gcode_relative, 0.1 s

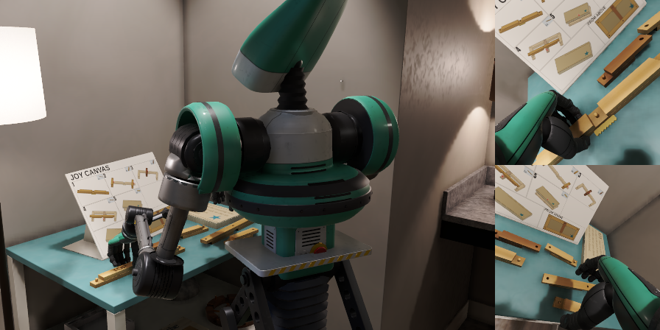R 538 -60 158, 0 -1 -100, 99 16 0, 76, tips 15 1 124, 21 91 126, 4 92 125, -12 93 122, -28 96 107. L 487 271 22, 3 -4 -100, -96 -27 -2, 27, tips 16 -23 125, 20 -66 126, 4 -64 125, -12 -61 122, -28 -60 109. Base. Camera -935 573 676, 87 -43 -23, -44 -90 1

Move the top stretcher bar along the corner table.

T1 G91 G1 X7.4 Y-17.9 Z-18.1 A0.3 B-0.1 C3.3 S62.7
T1 M100 (thumb) -0.1 2.2 0.1
T1 M100 (index) 0.0 2.8 0.1
T1 M100 (middle) 0.0 5.4 0.0
T1 M100 (ring) 0.0 2.5 0.0
T1 M100 (little) 0.1 -2.5 0.7
T2 G91 G1 X-0.5 Y0.7 Z13.9 A0.0 B0.0 C0.0 S30.9
T2 M100 (thumb) 0.0 1.1 0.0
T2 M100 (index) 0.0 -2.5 0.1
T2 M100 (middle) 0.0 -0.9 0.0
T2 M100 (ring) 0.0 -0.9 0.0
T2 M100 (little) 0.0 -1.8 0.0
